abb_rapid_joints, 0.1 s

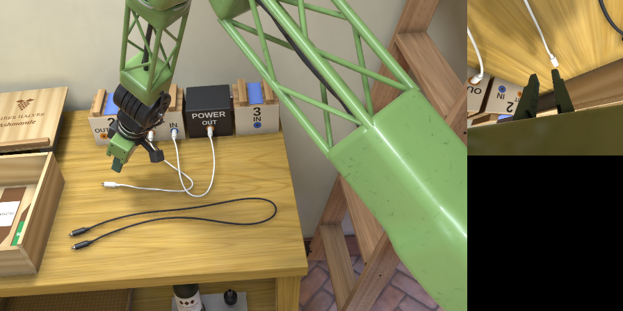R joints -1 52 102 79 11 -103, 975 59 910, 40 20 -90, -47 88 -1, 25. Torso joints 750. Base. Camera 141 390 1697, 57 -47 -68, -67 -74 -5
MoveAbsJ [-0.8,52.1,101.5,78.5,11.5,-103.3], vmax, fine, tool0;
g_MoveTo 24.5;
Set_torso [750.2];
Set_base [0.0,0.0,0.0];

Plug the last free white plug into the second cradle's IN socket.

MoveAbsJ [-1.1,53.1,100.8,77.2,14.4,-107.1], vmax, fine, tool0;
